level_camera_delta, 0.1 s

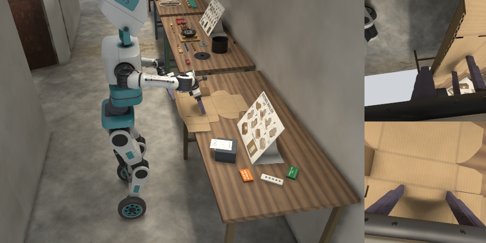R 119 1200 1779, 31 95 5, 17 0 -99, 112. L -71 1164 1833, 37 72 -59, 90 -13 41, 0. Base. Camera 2039, -1 60 80, 100 1 0

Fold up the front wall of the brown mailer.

R496511499500500502501 L531489504505506504500 B500500500
